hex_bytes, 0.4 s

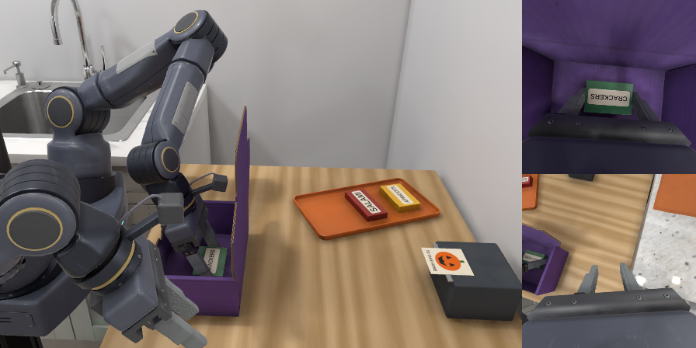R -81 416 391, 52 83 17, 30 0 -95, 40. L -94 573 698, 39 92 -2, -4 0 -100, 83. Base. Camera 596, 0 48 88, 100 0 0

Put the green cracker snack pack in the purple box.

800800800800800800A297FA80080280080080019A800800800
